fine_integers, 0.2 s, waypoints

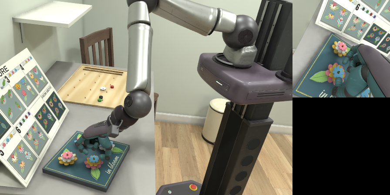R 566 111 872, 5 6 -100, 83 -56 0, 21, tips 17 22 107, 17 72 108, 6 44 74, -10 41 66, -21 39 59. Base. Camera 660 720 1429, -33 -82 -48, -94 31 11
56622,11135,87200,-27438,-14548,-1075,2112,1699,2155,10663,1661,7177,10786,631,4356,7403,-954,4059,6598,-2141,3923,5933,0,0,0

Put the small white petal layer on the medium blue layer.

55689,7135,89272,-27678,-14131,-987,2167,1686,2123,10645,1634,7219,10782,633,4357,7414,-955,4061,6602,-2118,3917,5958,-6,-14,2
